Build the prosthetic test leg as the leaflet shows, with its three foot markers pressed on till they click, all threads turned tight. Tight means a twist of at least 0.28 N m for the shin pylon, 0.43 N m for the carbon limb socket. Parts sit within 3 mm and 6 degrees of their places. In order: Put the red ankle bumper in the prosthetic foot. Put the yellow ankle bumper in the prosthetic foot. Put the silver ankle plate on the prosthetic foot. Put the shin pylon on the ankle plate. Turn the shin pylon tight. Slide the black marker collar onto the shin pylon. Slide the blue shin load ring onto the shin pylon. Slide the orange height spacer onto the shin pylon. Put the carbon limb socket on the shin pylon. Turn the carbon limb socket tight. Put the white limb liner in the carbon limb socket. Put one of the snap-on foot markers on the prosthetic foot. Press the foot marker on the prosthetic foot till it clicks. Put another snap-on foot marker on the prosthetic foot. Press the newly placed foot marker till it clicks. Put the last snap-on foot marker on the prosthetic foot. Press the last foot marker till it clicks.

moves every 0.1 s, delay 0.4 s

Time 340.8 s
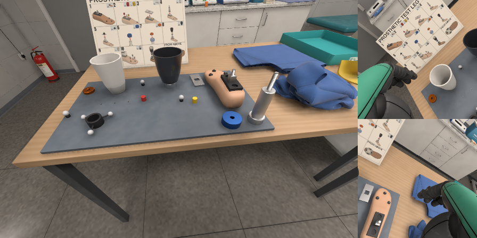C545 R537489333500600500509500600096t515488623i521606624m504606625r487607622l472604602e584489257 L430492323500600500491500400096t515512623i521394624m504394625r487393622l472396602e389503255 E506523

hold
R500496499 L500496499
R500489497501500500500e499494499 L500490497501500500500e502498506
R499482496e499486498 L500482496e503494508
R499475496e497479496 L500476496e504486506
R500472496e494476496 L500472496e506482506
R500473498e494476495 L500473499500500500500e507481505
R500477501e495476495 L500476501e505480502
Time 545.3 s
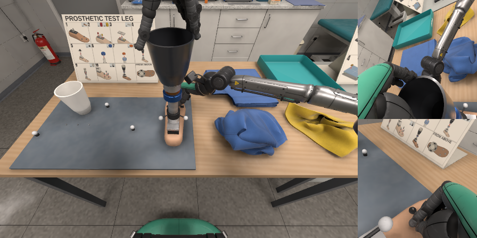C551 R495604348458588479450497587000t509551620i517548624m506544574r490540566l478539559e594549287 L495532325499600501419500441096t515517621i521393624m504392624r488391620l472393601e402512280 E500542

L500501502500461501500t501504499i500499500m500505500l500502501e530477502
L500501502500475501500t501499500i499500500m500501500r500502500l500503502
L500501501500488501500t502493502i500501500m500501500
Lt501491502
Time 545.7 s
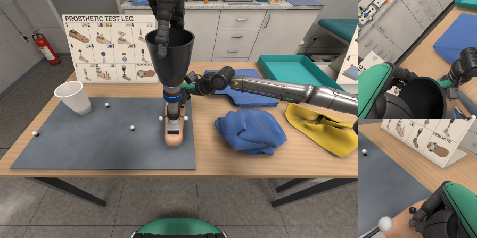C551 R495605348458588479450497587000t509551620i517548625m506544574r490540566l478539559e594549287 L495532325501600501486501401096t514510624i521398625m504396625r488398621l472398604e408499277 E500542

Lt501489503i500506501m500505500r500504500l500504502
Lt501488503i499507501
L500501501499507500500t502487503i499507501m500505500
L500501500499518500500t502486503i499507501
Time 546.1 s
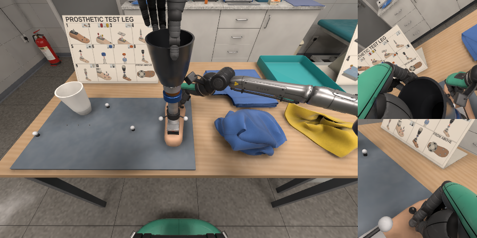C551 R495605348458588479450497587000t509551620i517548625m506544574r490540566l478539559e594549287 L495532326500600502517502401096t514511623i521398625m504398625r488401622l472401605e417493278 E500542

L500502500499531500500
L500502500499544500500e469524497
L500502500499553500500t499487503r500501500
L499502500499556500500
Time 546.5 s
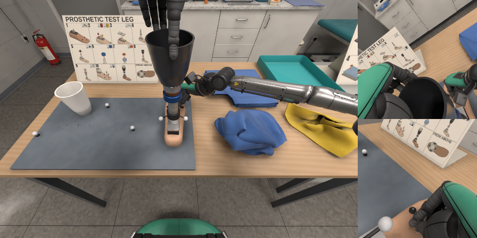C551 R495605348458588479450497587000t509551620i518548624m506544574r490540566l478539559e594549287 L495532326500600501510501400094t515510624i521399626m504402625r488405622l472404607e416493278 E500542

L499502500499555500500e486531506
L499502500499555499500
L498502501499555499500
L498502502499555500500e520519521
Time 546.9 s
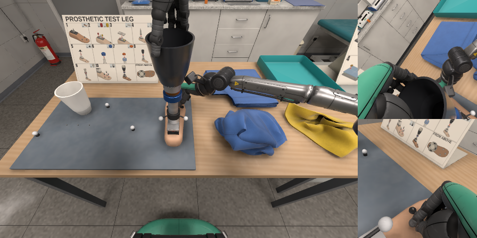C551 R495605348458588479450497587000t509551620i517548624m506544574r490540566l478539559e594549287 L495532325499600501446500416094t515510624i520398625m504402625r488405622l472405607e405503278 E500542

L499502502500550500500t500493502i500504501m500501500
L499502502500540500500t499500500i499500500m499500500
L499502502499520500500t499501500i500499500m500499500r500499500l500499500
L499502502499494500500t499501500i500498499m500498500r500498500l500498499e497497498
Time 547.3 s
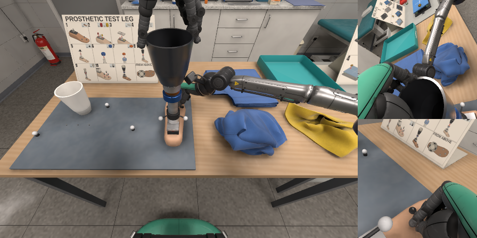C551 R495605348458588479450497587000t509551620i517548625m506544574r490540566l478539559e594549287 L495532325499600501402500481094t514510624i521398625m504402625r488406622l472405607e404515282 E500542

L499501502499471500500t500501500i500497499m500497500r500497500l500497499
L500500501500456500500t500502499i500497499m500497500r500496500l500496498
L500501502500448500500t501505498i500491496m500490499r500490500l500492496e477483479
L501501502500445500500t501502499i500492495r500489498l500492495
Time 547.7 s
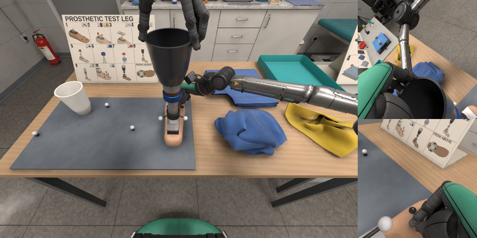C551 R495605348458588479450497587000t509551620i517548625m506544574r490540566l478539559e594549286 L495532325500600501403499524096t514512623i520398625m503401625r488405622l472405607e412519289 E500542

L501500502500445500500i500493496m501494499r500491498l500493496e495471483
L501500502500445500500i500500499l500497498
L502500502500445500500t500492503i500509504m500506501r500508501l500504502
L502500503501445500500t500490503i500511505m500506501l500504502e528467499
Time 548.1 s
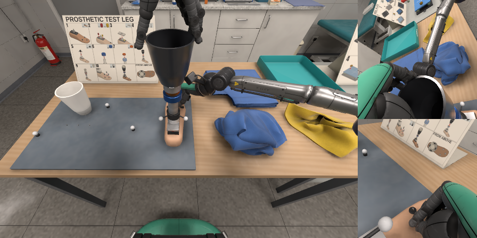C551 R495605348458588479450497587000t509551620i517548624m506544574r490540566l478539559e594549287 L495532325499600501409499459096t514516622i521392623m503393625r488397622l472398604e404514282 E500542

L501500503501451501500i500510503l500502501
L500499503501461501500t500503499i500501501m500505501
Lt502503499i500502500m500501500r500503500l500501501
L500500502500506501500t501497501i500504501m500502500r500503500l500505503
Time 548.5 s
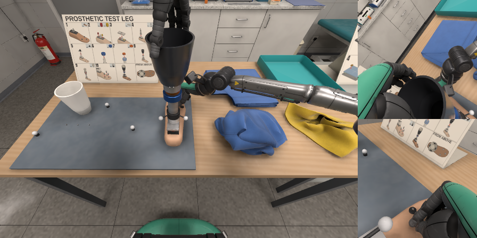C551 R495605348458588479450497587000t509551620i517548624m506544574r490540566l478539559e594549287 L495532325500600500467500406096t515511623i521394623m504394625r488396621l472397603e405502277 E500542

L500501501499529501500t501491502i500508501m500502500e479513497
L500502500499545500500t500489503
L500502499499553500500
L499502499499555500500t499490502e477531502
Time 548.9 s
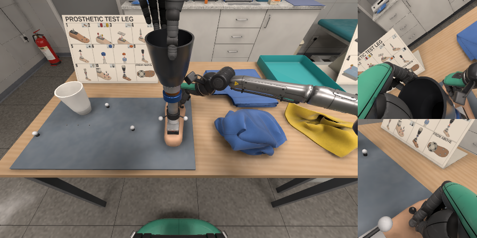C551 R495605348458588479450497587000t509551620i517548625m506544574r490540566l478539559e594549287 L495532325500600501509501400096t515512623i521398626m504398625r488402621l472398604e415493278 E500542

L499503500499555500500
L499503501500555499500
L498502501499556499500e508526517
L498502501499556500500
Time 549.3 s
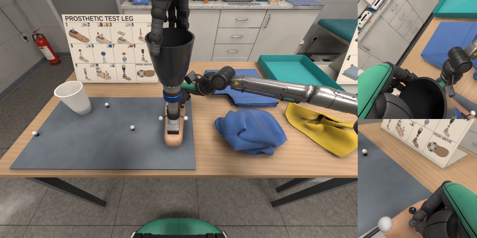C551 R495604348458588479450497587000t509551620i517548625m506544574r490540566l478539559e594549286 L495531325499600501446500416095t515510624i521399626m504400625r488403621l472403606e405502277 E500542

L499502502499550500500t500496501i500503501
L499502502499540500500t500501500i500499500e525509517
L499502502m500499500r500499500l500499500
L500502502500494500500t499502500i500499500m500498500r500498500l500498499
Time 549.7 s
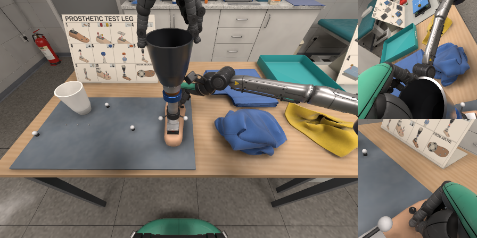C551 R495605348458588479450497587000t509551620i517548625m506544574r490540566l478539559e594549287 L495532325499600501402500481094t514509624i521399626m504400625r488403621l472403606e404514282 E500542

L500502501500471500500t500502499i500498499m500497500r500497500
L499501501500456500500t500502499i500497499m500496500r500496500l500496498e474487480
L500501502499448500500t501506498i500489495m500493499r500491499l500493496
L501501502500445500500t501503498i499490494m500494498r500490498l500495497
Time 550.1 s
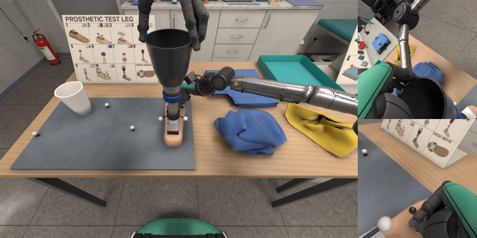C551 R495605348458588478450497587000t509551620i517548625m506544574r490540566l478539559e594549286 L495532325500600501403499524096t514511623i521397625m504400625r488402621l472403606e412518288 E500542

L501501502500445500500t501501499i499491494r500493499l500496498e495472483
L501500502500445500500i500499499l500496498
L502500502501446500500t502500500i500503502
L502499503501446501500t500500501i500505503l499496498e528466498
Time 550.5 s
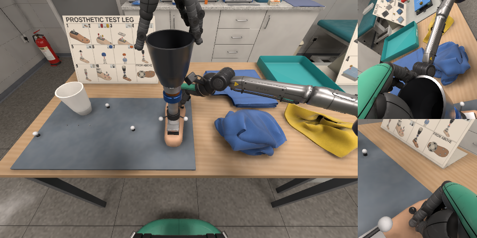C551 R495605348458588479450497587000t509551620i517548625m506544574r490540566l478539559e594549287 L495533325499600500409499459096t514516622i522391623m504393625r488394621l472399604e403514282 E500542

L501500503500451501500i500504502l499496498
L500500503500460501500t499499500
L500500502501474501500
L500500502501489501500l501500500
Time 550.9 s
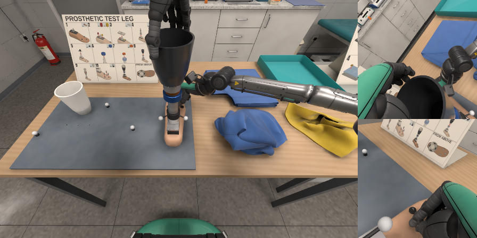C551 R495605348458588479450497587000t509551620i517548625m506544574r490540566l478539559e594549287 L495532325500600500467500406096t516516621i521389621m504391624r488390620l473395602e405502277 E500542

Ll500501500
hold
hold
Lt500496502i500505502m500504502r500507501l500503503
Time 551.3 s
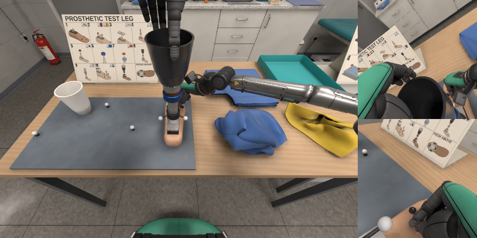C551 R495604348458588478450497587000t509551620i517548625m506544574r490540566l478539559e594549286 L495532325500600501516501401096t515515621i521391623m504391623r488390620l472392600e416492277 E500542

L500500501
Lt500496502m500504501r500504501
Lt500497501m500505500r500505501l500502501
Lt500497501i500504501m500505500r500506500
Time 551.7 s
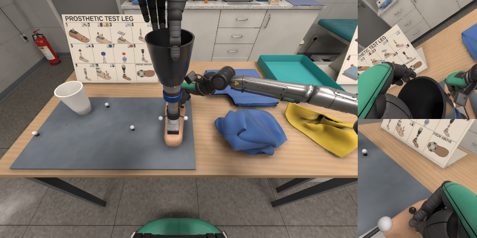C551 R495604348458588479450497587000t509551620i517548625m506544574r490540566l478539559e594549286 L495532325500600501516501401096t515515621i521391623m504391624r488390620l472393600e417492277 E500542

Lt500501500i500508501m500506500r500505500
L500501502m500506500r500505500
Li500501500m500505500r500505500l500499500
Li500499500m500505500r500505500
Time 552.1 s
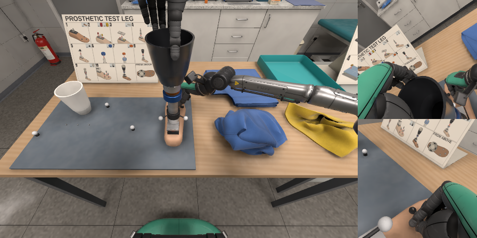C551 R495604348458588479450497587000t509551620i517548625m506544574r490540566l478539559e594549287 L495532325500600501516501401096t515511623i521396625m504397625r488398622l472397603e417492277 E500542

Lt500489503i500507501m500502500l501504502
Lt500478505i500513502m500506501l501508504
Lt500469504i499517502m500509500r500505500l501509504
L500501501500504500500
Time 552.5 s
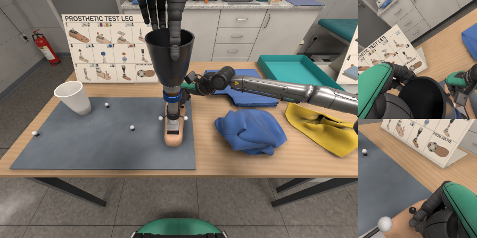C551 R495604348458588478450497587000t509551620i517548625m506544574r490540566l478539559e594549286 L495532325500600501516501401096t515513623i521401625m504403625r488405621l472397603e417492277 E500542

L500501501500511500500t500469504i499518501m500512500l500504502
L500501501500516500500i500519501m501512500r500506500e486506497
L500501501500518500500t498471503
L500501501500519500500
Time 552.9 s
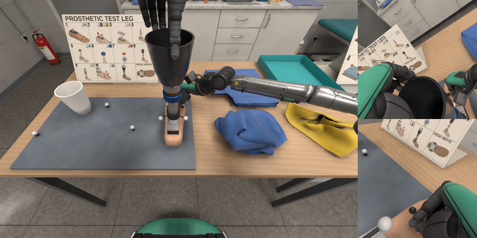C551 R495604348458588479450497587000t509551620i517548625m506544574r490540566l478539559e594549287 L495532325500600501516501401091t516509624i521402625m504403625r487406621l473405607e417492277 E500542

L500501501500519499500
L500501501500518499500
L499501501500518500500
L499500501500519500500e489509498
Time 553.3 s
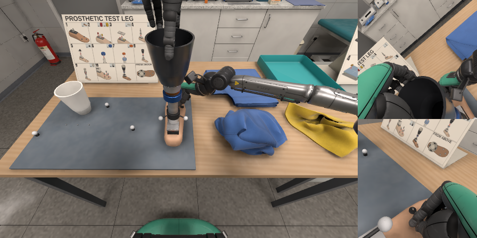C551 R495604348458588478450497587000t509551620i517548625m506544574r490540566l478539559e594549286 L495532325499600501492500400090t516509624i521403625m504404625r487407621l472408608e413494277 E500542

L500500501500519499500
L499500501500518499500
L499500501500518500500t498470503i499517501r501506501
L500500501500518500500
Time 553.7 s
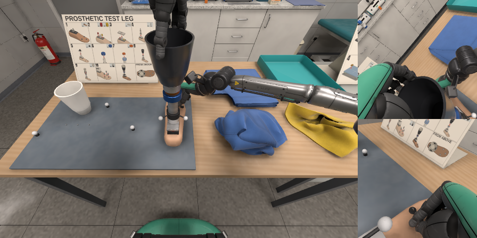C551 R495604348458588478450497587000t509551620i517548625m506544574r490540566l478539559e594549286 L495532325499600501465500406090t516509624i522403625m504404625r487407621l473408608e407499277 E500542

L500501501500518499500
L499500501500518499500
L499500501499518500500e497506501
L499500502499518500500
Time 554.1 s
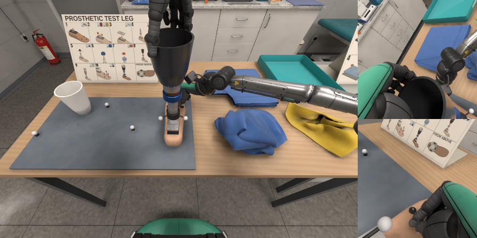C551 R495604348458588478450497587000t509551620i517548625m506544574r490540566l478539559e594549286 L495532325499600501441500419090t516509624i522404625m504404625r487407622l473408608e403504277 E500542

L499500502500519500500
L499500501500519500500
L499500502499518500500t498471503r501505500
L499500502499518500500
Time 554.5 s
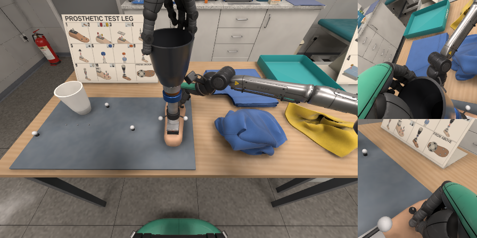C551 R495605348458588478450498587000t509551620i517548625m506544574r490540566l478539559e594549286 L495532325499600501422500438090t515509624i521404625m504404625r487407622l473408608e402508278 E500542

L499500502500518500500
L499500502500518500500
L499500502499518500500
L499500502499519500500e509504507
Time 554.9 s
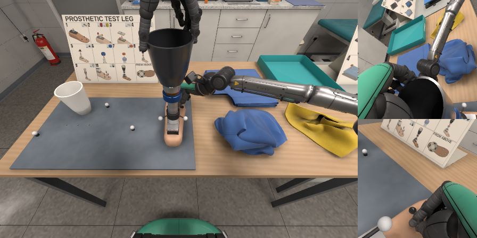C551 R495605348458588479450497587000t509551620i517548625m506544574r490540566l478539559e594549287 L495532325499600501408500462090t516509624i522404625m504404625r488407622l473408608e402512280 E500542

L499500502499519500500
L500500502499518500500
L499500502500518500500
L499500502500518500500
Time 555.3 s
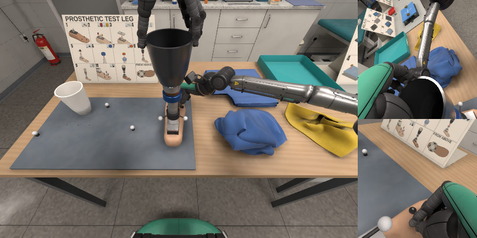C551 R495605348458588479450497587000t509551620i517548625m506544574r490540566l478539559e594549287 L495532325500600501401500488090t516509624i522404625m504404625r488407622l473408608e405516283 E500542

L499500502499519500500
L500500502499515500500
hold
hold
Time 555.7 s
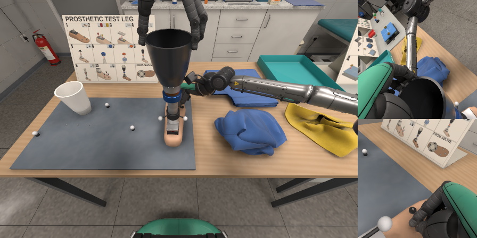C551 R495605348458588479450497587000t509551620i517548625m506544574r490540566l478539559e594549287 L494533325500600501401500516090t516509624i522404625m504404625r488407622l473408608e409518287 E500542

Lt495471503i498517501
hold
Lt498486503i499509501m501505500r501503500
Lt501500500i501500500m501500500r501500500
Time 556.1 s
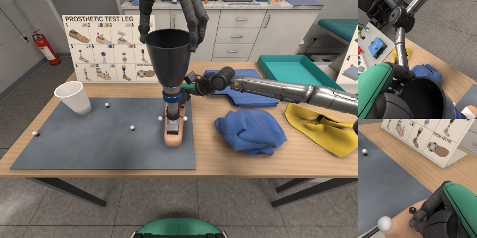C551 R495605348458588479450497587000t509551620i517548625m506544574r490540566l478539559e594549287 L494533325500600501405499531090t517509624i521404625m504404625r488407622l473408608e413519289 E500542

Lt500500499i501499500m500499500r500499500l500499500
Lt500501499i500498500m500498500r500498500l500498499
Lt499501499i500498500m500498500r500497500l500497499
Lt499503498i500498500m500497500r500497500l500496498
Lt499507497i500491498m500490499r500492500l499490496
Li499491497m500490498r500489499l500491496
Lt499503499i499494498r500489498l499489494
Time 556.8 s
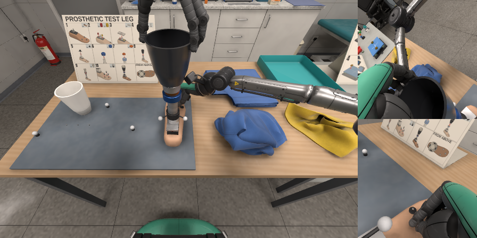C551 R495605348458588478450497587000t509551620i517548625m506544574r490540566l478539559e594549287 L495533325500600501405499531094t517511623i522401625m504402625r488406622l473408608e413519289 E500542

Lt499499501r500493498l500494496
L500501502500495500500t499497501m500499500l499495497e494497496
L499502501500486500500t500498501e487495492
L499501501500475500500
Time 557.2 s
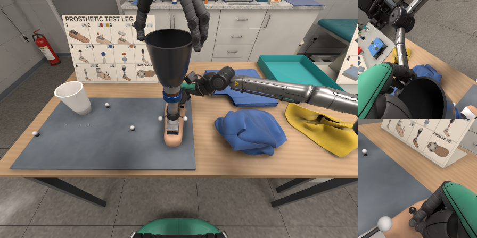C551 R495605348458588478450497587000t509551620i517548625m506544574r490540566l478539559e594549287 L494532325500600501405500531096t516517620i522393623m504393624r488397622l473401605e414519289 E500542

L500500501500466500500
L501501501500461500500
L501500502500459500500e482483481
L501500502500462500500
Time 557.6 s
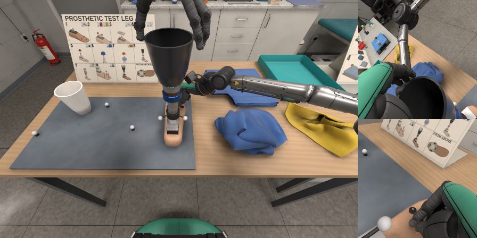C551 R495604348458588478450497587000t509551620i517548625m506544574r490540566l478539559e594549286 L494533324500600501403499522096t515515621i521391622m504390624r488391620l472393601e411517288 E500542

L500500501500470500500
L500500502500481499500
hold
L500501502500498500500
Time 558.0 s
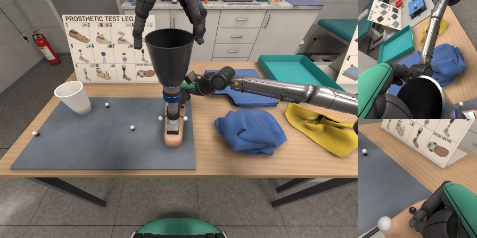C551 R495604348458588478450498587000t509551620i517548625m506544574r490540566l478539559e594549287 L495533325499600501405499468096t515515621i521391622m504390624r488391620l472393600e403513281 E500542

hold
hold
Lt500496502i500505502m500505501r500503502l501505503
hold
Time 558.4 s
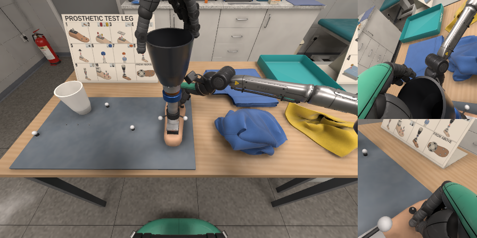C551 R495604348458588479450497587000t509551620i517548625m506544574r490540566l478539559e594549287 L495532325500600501420501441096t515515621i521391622m504390624r488391620l472393600e401509278 E500542

Lt500495502i500504502m500504501r500503502l500504502
Lt500496501m500503501r500504501
Lt500497501i500502501m500506501r500505500
Lt500503499i500503501m500506500l500497499
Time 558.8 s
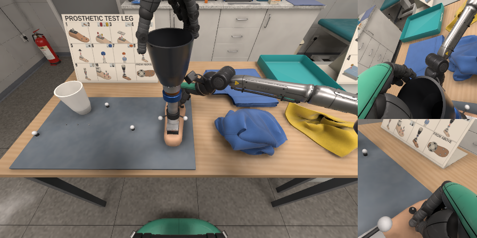C551 R495604348458588479450497587000t509551620i517548625m506544574r490540566l478539559e594549286 L495532324500600501420501440096t515514622i521394624m504393624r488392621l472396602e401509278 E500542

Li500501500m500505500r499504500l500495497
Lt500501500m500499500r499505500
Lt500489503i500505502m500502501r500504500l500499499
Lt500477505i500510503m500506501l500499500
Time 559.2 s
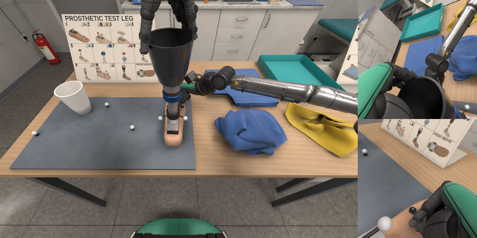C551 R495604348458588479450497587000t509551620i517548625m506544574r490540566l478539559e594549287 L495532324500600501420501440096t515510624i521396625m504399625r488398622l472398603e401509278 E500542

Lt500469504i500516503m500510500r500502500
hold
L500501502500504500500t501471503i499518503m501511499r500502500l500502501
L500501502500512500500
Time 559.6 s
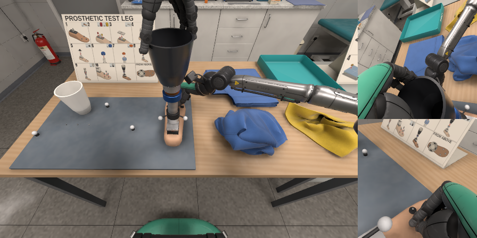C551 R495604348458588479450497587000t509551620i517548625m506544574r490540566l478539559e594549287 L495532324500600501420501440096t515510624i521398625m504400626r487403622l472394601e401509278 E500542

L500501502499517500500m501511500
L501501501499518500500t498473503l500499499
L501501501500519500500
L500501501500519500500t496473503e505505506
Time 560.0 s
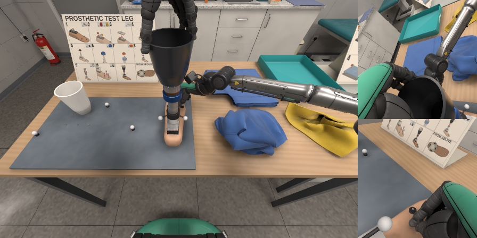C551 R495604348458588479450497587000t509551620i517548625m506544574r490540566l478539559e594549287 L494532324500600501417500444091t516507625i521399625m503401625r487405622l472395601e401509278 E500542

L500501501500517500500
L500501501500512500500t495472503i501517503
L500501501499508500500
L501501501499507500500t493473502
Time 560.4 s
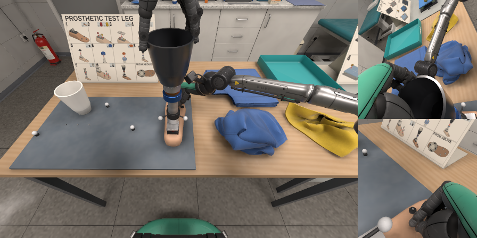C551 R495604348458588478450498587000t509551621i517548625m506544574r490540566l478539559e594549286 L494532324500600501405500468091t518507625i520399625m503401625r488405622l472394601e403513281 E500542

L501501501500508500500
L500500502500499500500
Lt492473502m503511500
hold
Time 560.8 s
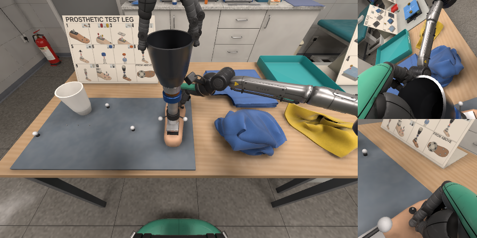C551 R495605348458588478450498587000t509551621i517548625m506544574r490540566l478539559e594549287 L494533325499600501402500482092t518507625i520399625m502401625r488405622l472394601e404515282 E500542

L500500502
hold
L500500502500500500500t496483502i500511502m501507500
L500500502500498500500t499496501i500503501m500502500
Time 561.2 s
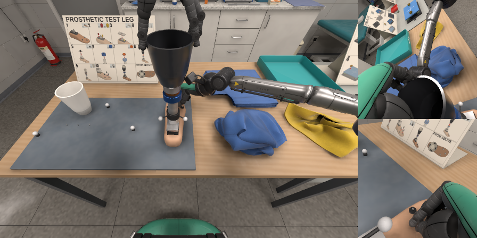C551 R495605348458588478450498587000t509551620i517548625m506544574r490540566l478539559e594549287 L494533325500600501402500481091t515507625i521399626m504401625r488405622l472394601e404515283 E500542

L500500502499496501500t500501500i500499500m500499500r500499500l500499500
L500500502499496501500i500499500m500498500r500498500l500498499
L500501502500497500500t501500500i500499500m500498500r500497500l500498498
Lt501501500i499499500m500498500r500497500
Lt501505498i499493497m500492499r500491500l499491493
Lt501512494i499491495m500488496r500484496l499487490
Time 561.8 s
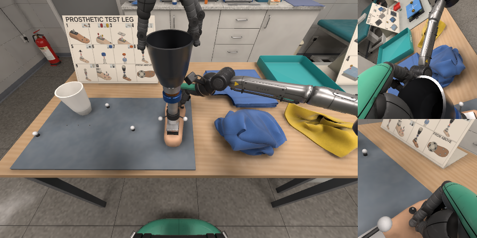C551 R495605348458588478450498587000t509551620i517548625m506544574r490540566l478539559e594549287 L494533325500600501403500477095t515509624i521397625m504400625r488405622l472393600e404515282 E500542

Lt500510495i500491495l499490492
Lt500504498i500496498l500497497
Ll500501501
Li500501500l500503503
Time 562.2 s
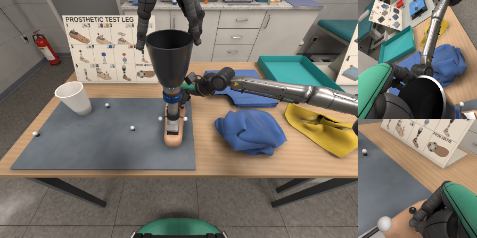C551 R495605348458588478450498587000t509551620i517548625m506544574r490540566l478539559e594549287 L494533325500600501403500475096t515512623i521394624m504396625r487399622l472392600e403515282 E500542

Lt500499499l500504503
Lt500493504i500507504m500505503r500505503l500504503
L501500501t500494503i500504503l500505503
L501500501500501500500t500495503i500506503m500505503r500506503l500505504
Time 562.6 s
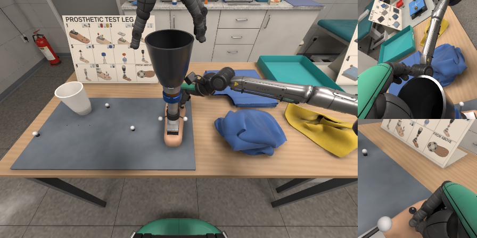C551 R495605348458588478450498587000t509551620i517548625m506544574r490540566l478539559e594549287 L494533325500600501403500475096t515520620i521386620m504387621r487386618l472384593e403514282 E500542

L500501501500504500500t500494502i500507503m500506502r500506502l500505504
L500501501499507500500i500506502m500506501r500505501l500505504
L500501502499508500500t500496501i500505501m500505500r500505500l500505503
L500500502500508500500t500503499i500499500m500505500r500504500l501504502
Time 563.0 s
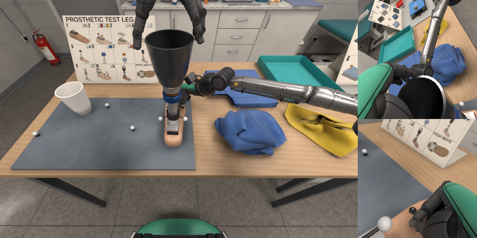C551 R495605348458588478450498587000t509551620i517548625m506544574r490540566l478539559e594549287 L494533325500600501403500475096t515515622i521391623m504390624r487390620l472389598e403514282 E500542

L500500502500508500500m500505500r500505500
L500501502500508500500m500505500r500505500
L499501502500508500500m500505500r500505500l500499500
L499500501500507500500t499490502i500504501m500501500l500501501e503499503
